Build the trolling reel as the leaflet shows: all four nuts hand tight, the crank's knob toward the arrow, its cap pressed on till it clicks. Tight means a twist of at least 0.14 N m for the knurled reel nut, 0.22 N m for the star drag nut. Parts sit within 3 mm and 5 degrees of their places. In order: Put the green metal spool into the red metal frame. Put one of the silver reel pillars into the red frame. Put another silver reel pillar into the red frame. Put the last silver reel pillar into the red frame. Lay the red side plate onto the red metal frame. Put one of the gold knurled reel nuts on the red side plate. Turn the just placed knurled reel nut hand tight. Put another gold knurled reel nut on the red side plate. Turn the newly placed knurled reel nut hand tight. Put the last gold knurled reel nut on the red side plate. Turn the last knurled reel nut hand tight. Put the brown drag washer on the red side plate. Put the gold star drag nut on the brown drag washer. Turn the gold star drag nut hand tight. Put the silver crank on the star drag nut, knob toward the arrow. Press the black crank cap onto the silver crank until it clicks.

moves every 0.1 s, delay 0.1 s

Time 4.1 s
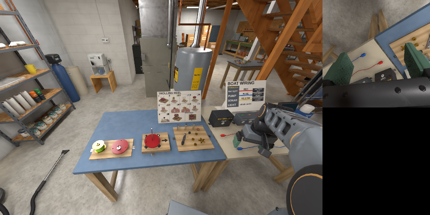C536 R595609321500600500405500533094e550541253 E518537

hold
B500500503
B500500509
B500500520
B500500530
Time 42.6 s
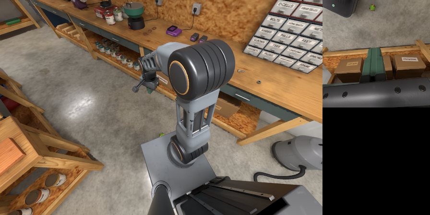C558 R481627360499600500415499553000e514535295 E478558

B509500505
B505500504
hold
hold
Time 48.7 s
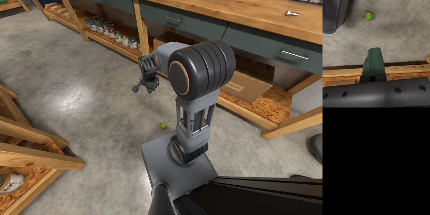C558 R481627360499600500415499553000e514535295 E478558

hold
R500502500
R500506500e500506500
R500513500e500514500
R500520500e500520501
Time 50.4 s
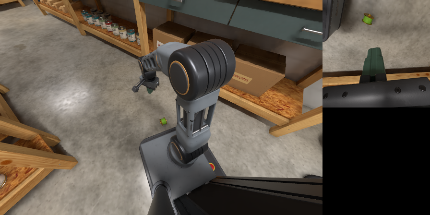C558 R481627360499600500415499553000e514535294 E478558

hold
hold
R502509500499501502540
R504519501498503504540
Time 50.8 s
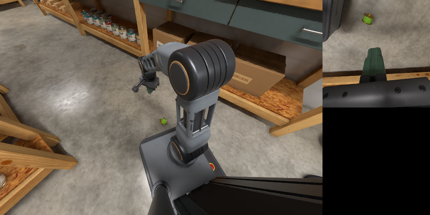C558 R481628360498600500415498553000e514536295 E478558

R506531502497505506540
R508540501496506508540
R509545501495507509540
R509545502494507509540
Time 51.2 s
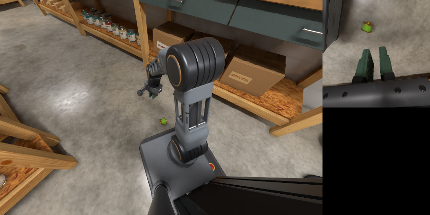C558 R484645361486599494421492561024e513539305 E478558

R509546502494507509540
R509545501494507509540
R509545501494507509540
R509545502494507509540
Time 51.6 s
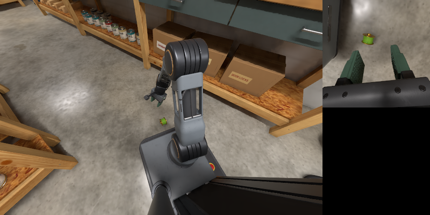C558 R488665361471595487429488570060e513548322 E478558

R509545502493507509534
R509544501493506508500
R509544501493506508500
R509545502493507508500
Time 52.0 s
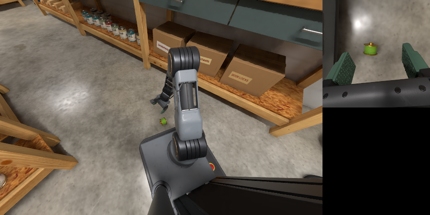C558 R492685362457588481438487578094e517563339 E478558

R509545502492506508500
R509544501492506508500
R509544501492506508500
R509544502492506508500
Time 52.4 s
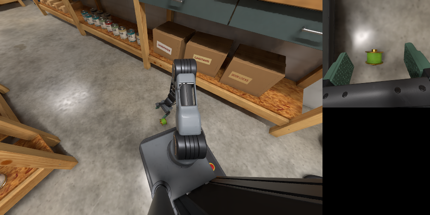C558 R496704363445579475447490584094e524584351 E478558

R509545502492506508500
R509545502491506508500
R509544502491505507500
R509541501492505506500
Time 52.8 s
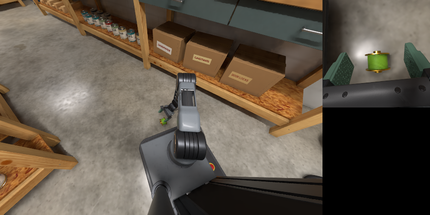C558 R500724364433568470455496589094e531609355 E478558

R507533501494504505500
R504522501496502504500
R502511501498501502500
hold
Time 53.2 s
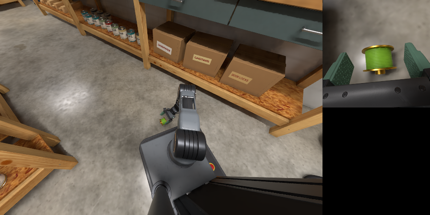C558 R502734365428561468459500591094e534624353 E478558

hold
hold
R502505500
R504511501500501500500
R504516501
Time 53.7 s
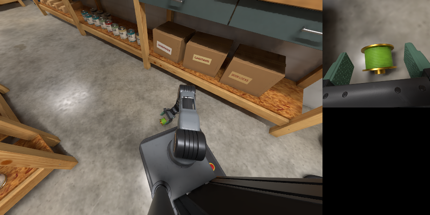C558 R502736365428561468459500591094e535627353 E478558

R504520502
R503521501
R501520500
R500516500
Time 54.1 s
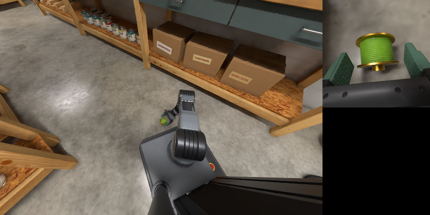C558 R504744365428561468460500591094e535637350 E478558

R500512500
R500506500
R500502500
hold
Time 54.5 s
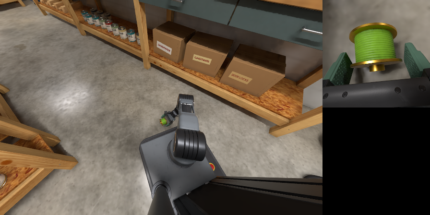C558 R504749365428561468460500592094e535640349 E478558

R500500500500500499460
R500500500500500500460
R500500500500500500460
R500500500500500500460
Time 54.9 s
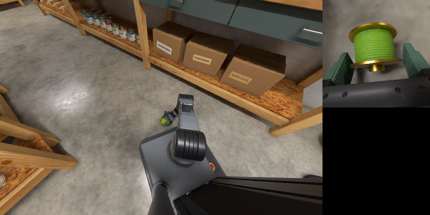C558 R504749365428562468460500592080e535640349 E478558

R500500500500500500460
R500500500500500500490
R500500500500500500490
R500500500500500500490
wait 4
R500494500
R500487500
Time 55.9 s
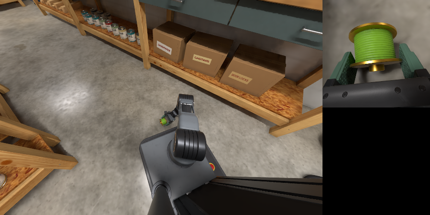C558 R504749365428562468460500592077e535639349 E478558

R500478501
R500470500
R499465501500500500500
R498463501501500499500
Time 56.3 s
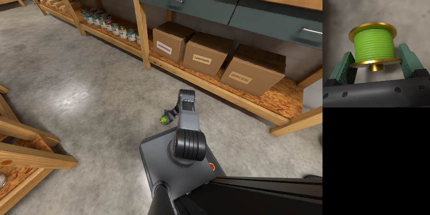C558 R504738365428562469460500592077e535626353 E478558

R496461501504499494500
R494459501508499489500
R493458501510498487500
R493458502510498487500
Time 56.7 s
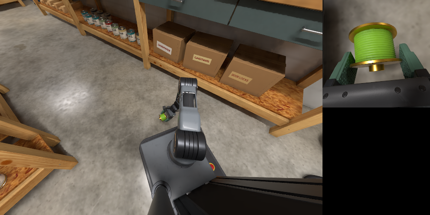C558 R502721366436573475459496591077e530600354 E478558

R492458502510498487500
R492458502510498487500
R492459502510498487500
R492458502510497487500
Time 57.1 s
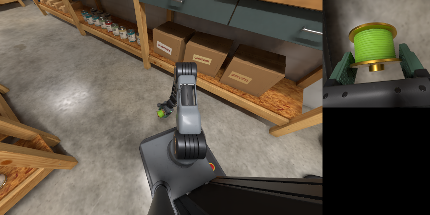C558 R498703366454587486456491589077e521576347 E478558

R492458502509497487500
R492458503509498486500
R491458503510498486500
R491457503510498487500
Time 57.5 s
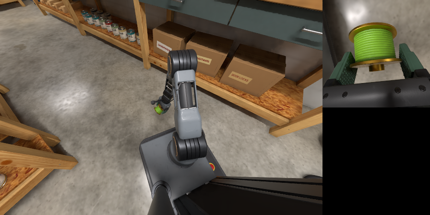C558 R495684367474597498450489586077e513557333 E478558

R491457502509498487500
R491457502508498486500
R492457503508498486500
R492457503509498486500
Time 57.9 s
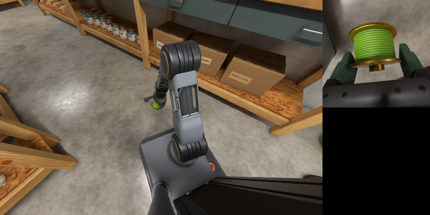C558 R491666368495599510445489582077e509545316 E478558

R492457502509498485500
R492456502508498485500
R492456503508498485500
R492456502508498485500
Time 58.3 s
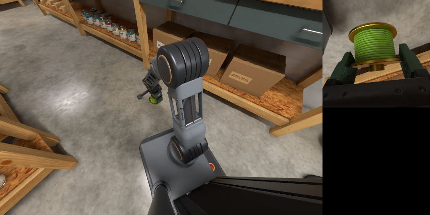C558 R488646369517596523440491579077e508539303 E478558

R492457502508498485500
R492457502508498485500
R492459502507498486500
R493462502506498487500
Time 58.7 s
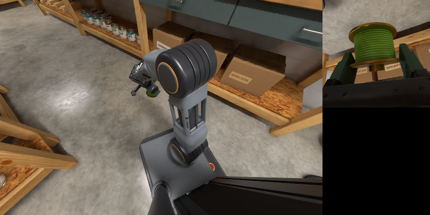C558 R484627369537586535436496577077e508537296 E478558

R495473501505499491500
R497483500503500494500
R499492500
hold
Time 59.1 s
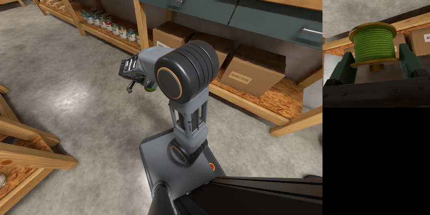C558 R483617370547579540435500576077e508536294 E478558

hold
hold
R500498500
R500495500e500495500
R500491500e500490500
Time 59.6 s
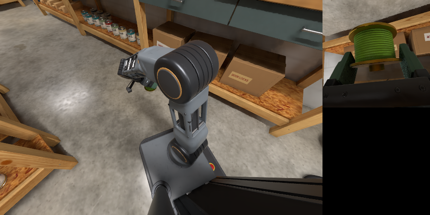C558 R483616370547579540435500576077e508536294 E478558

R500488500e500487500
R500486500e500486500
R500483500e500483500
R500479500e500480500
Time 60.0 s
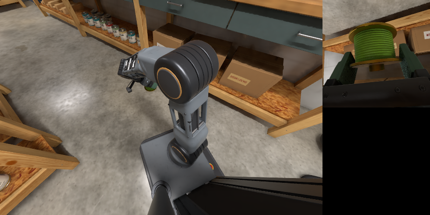C558 R483617370547579540435500576077e508536294 E478558

R500476500e501478499
R500474500e502478498
R500474500e502479498
R500478500e500480499
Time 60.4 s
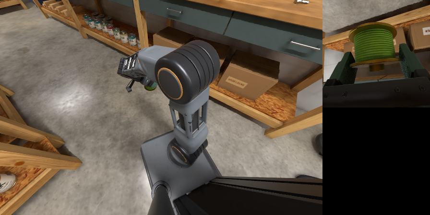C558 R483615370547579540435500576077e508536294 E478558

R499481500e500480500
R499481500e500480500
R500479500e500480500
R500479500e501479499
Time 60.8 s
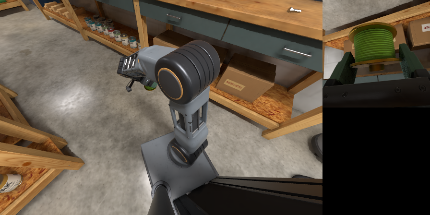C558 R483615370547579540435500576077e508536294 E478558

R500480500e500480500
R500480500e500480500
R500480500e500480500
R500480500e500480500
